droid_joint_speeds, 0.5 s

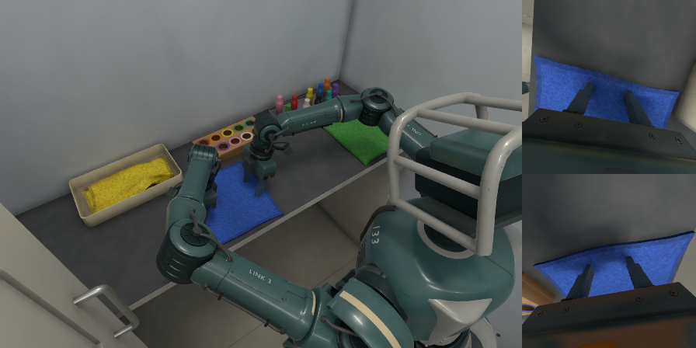R joints 101 12 -99 76 -74 72 -17, 514 38 18, 5 26 -97, -98 18 0, 58. L joints 115 28 -123 81 -77 83 126, 545 225 17, 5 26 -97, 99 -17 0, 57. Torso joints 246. Base. Camera 26 445 781, 49 -45 -75, -68 -73 -2

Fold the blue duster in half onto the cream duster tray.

[0.00, 0.01, 0.01, 0.02, 0.00, -0.01, -0.01, 0.48, 0.00, -0.01, 0.01, -0.03, 0.02, 0.02, -0.03, 0.48, -0.001, 0.000, 0.000, 0.000]
